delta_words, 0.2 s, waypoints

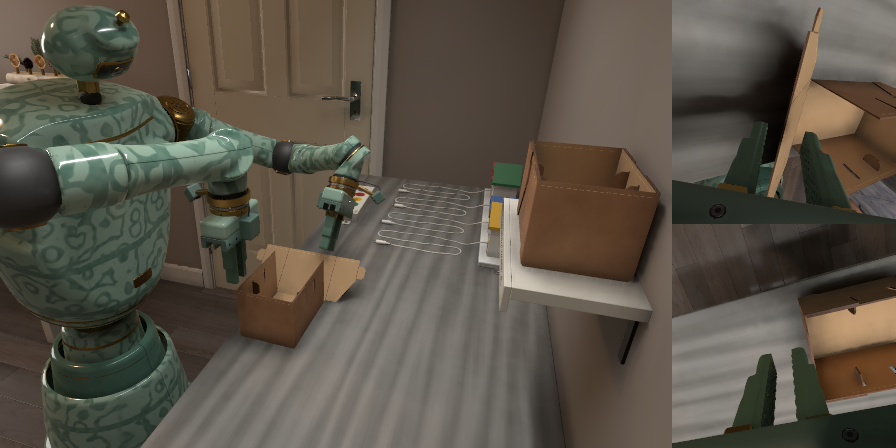R -169 442 710, 0 100 -1, 34 0 94, 15. L -15 515 948, -25 85 -47, -29 -53 -80, 30. Base. Camera 606, 0 44 90, 100 -1 0

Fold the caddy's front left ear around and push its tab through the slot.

R left 11 down 1 away 14 tipaway 0 L left 5 down 15 near 11 tipaway 0 B500500500
